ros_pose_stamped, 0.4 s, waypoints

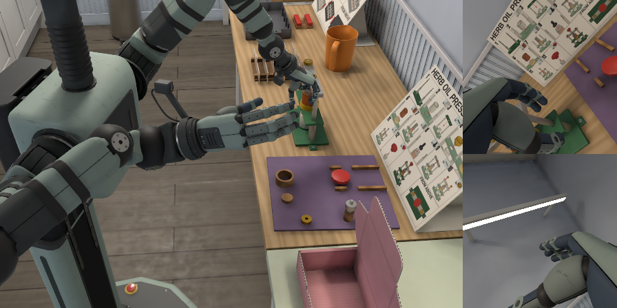R 475 -136 604, 70 70 11, 61 -67 42, 81, tips 13 -10 103, 18 89 104, 3 90 105, -11 90 102. L 454 460 212, 0 1 -100, -90 -43 0, 41, tips 12 -13 104, 20 -66 105, 5 -66 105, -8 -34 55. Base. Camera 584 -730 1032, -21 73 -65, 96 27 -1
right_pose: {position: {x: 0.4750, y: -0.1356, z: 0.6041}, orientation: {x: -0.547, y: -0.383, z: -0.733, w: 0.128}}
right_gripper: {position: 0.0806}
right_thumb: {thumb_x: 0.0125, thumb_y: -0.0103, thumb_z: 0.1033}
right_index: {index_x: 0.0178, index_y: 0.0890, index_z: 0.1043}
right_middle: {middle_x: 0.0033, middle_y: 0.0896, middle_z: 0.1053}
right_ring: {ring_x: -0.0105, ring_y: 0.0899, ring_z: 0.1022}
left_pose: {position: {x: 0.4536, y: 0.4601, z: 0.2116}, orientation: {x: -0.845, y: 0.535, z: 0.002, w: 0.002}}
left_gripper: {position: 0.0408}
left_thumb: {thumb_x: 0.0125, thumb_y: -0.0128, thumb_z: 0.1042}
left_index: {index_x: 0.0200, index_y: -0.0661, index_z: 0.1052}
left_middle: {middle_x: 0.0051, middle_y: -0.0662, middle_z: 0.1047}
left_ring: {ring_x: -0.0080, ring_y: -0.0339, ring_z: 0.0553}
base: {forward: 0.0000, left: 0.0000, turn_left: 0.000}

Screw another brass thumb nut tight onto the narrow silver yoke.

right_pose: {position: {x: 0.4750, y: -0.1360, z: 0.6041}, orientation: {x: -0.547, y: -0.383, z: -0.733, w: 0.128}}
left_pose: {position: {x: 0.4843, y: 0.3257, z: 0.1628}, orientation: {x: -0.718, y: 0.696, z: 0.000, w: 0.000}}
left_thumb: {thumb_x: 0.0125, thumb_y: -0.0125, thumb_z: 0.1042}
left_index: {index_x: 0.0200, index_y: -0.0656, index_z: 0.1051}
left_middle: {middle_x: 0.0051, middle_y: -0.0663, middle_z: 0.1047}
left_ring: {ring_x: -0.0080, ring_y: -0.0339, ring_z: 0.0554}
